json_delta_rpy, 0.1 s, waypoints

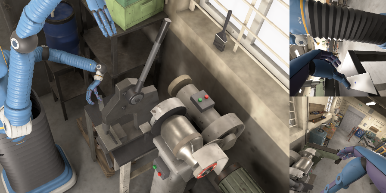R 468 -451 1949, 28 -6 -96, -20 -98 0, 116, tips 15 -27 139, 23 111 142, 6 111 142, -11 111 137. L 557 -50 872, -8 -65 -76, 97 12 -20, 62, tips 15 -3 143, 23 -80 142, 6 -80 142, -11 -81 137. Camera 23 -1347 2801, 36 48 -80, 85 -52 6

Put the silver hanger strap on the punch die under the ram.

{"right": {"position": {"x": 0.3, "y": 0.4, "z": -0.2}}, "left": {"position": {"x": -0.7, "y": 10.8, "z": -0.8}, "rotation": {"roll": -17.6, "pitch": -14.5, "yaw": -10.1}, "grip": 0.54, "thumb": {"thumb_x": 0.5, "thumb_y": 0.3, "thumb_z": 0.0}, "index": {"index_x": 0.0, "index_y": -0.1, "index_z": 0.0}, "ring": {"ring_x": 0.0, "ring_y": 0.1, "ring_z": 0.0}}}
